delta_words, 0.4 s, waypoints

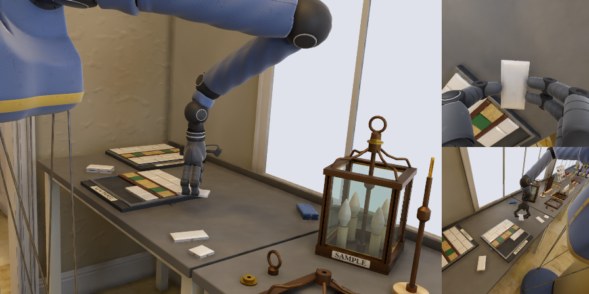R -59 490 1482, 1 100 5, -15 5 -99, 42, tips 0 -35 160, 15 29 159, -15 29 159. Base. Camera 553, 1 22 98, 100 -6 0

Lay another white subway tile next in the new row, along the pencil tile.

R left 120 away 80 tipaway 2 cw 18 close 15t500507497i500495498m500494497 B500500500
